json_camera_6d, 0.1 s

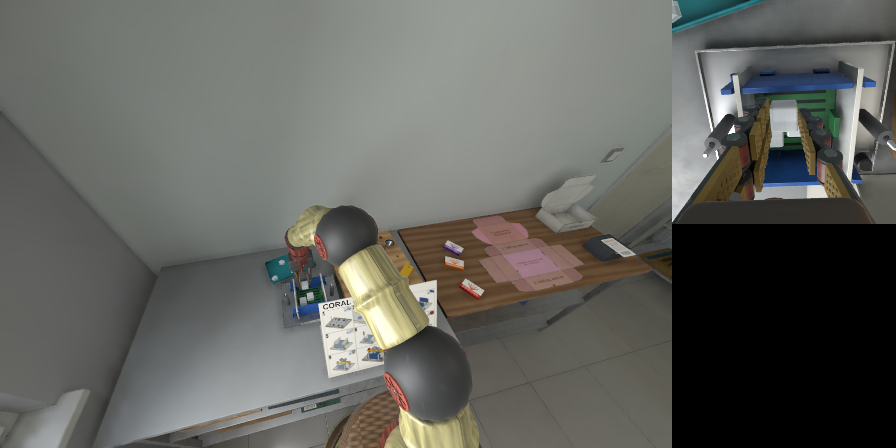R -135 245 990, -1 72 69, 97 -15 17, 27. Base. Camera 1834, 0 -72 -70
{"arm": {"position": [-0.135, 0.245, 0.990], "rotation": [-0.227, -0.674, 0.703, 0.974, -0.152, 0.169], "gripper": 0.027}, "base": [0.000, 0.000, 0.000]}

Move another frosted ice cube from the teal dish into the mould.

{"arm": {"position": [-0.135, 0.263, 1.008], "rotation": [-0.228, -0.676, 0.701, 0.974, -0.153, 0.170], "gripper": 0.021}, "base": [0.000, 0.000, 0.000]}
